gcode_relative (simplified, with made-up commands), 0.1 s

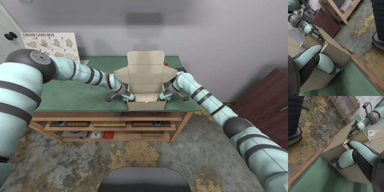R 528 -118 851, 7 -10 -99, -3 99 -10, 7, tips 12 30 103, 18 49 104, 4 50 104. L 525 97 842, 6 8 -99, 3 100 8, 7, tips 12 -24 104, 17 -44 105, 2 -43 105. Base. Head 1 44. Camera 127 0 1390, 65 1 -76, 1 -100 0

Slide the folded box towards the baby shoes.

T1 G91 G1 X0.1 Y0.3 Z-2.7 A0.8 B0.1 C0.0 S9.8
T1 M100 (middle) 0.0 1.0 0.0
T2 G91 G1 X-0.3 Y0.3 Z-1.3 A-0.5 B-0.1 C1.0 S8.9
T2 M100 (thumb) 0.1 1.9 0.1
T2 M100 (index) 0.2 -1.8 0.0
T2 M100 (middle) -0.3 -1.9 0.1
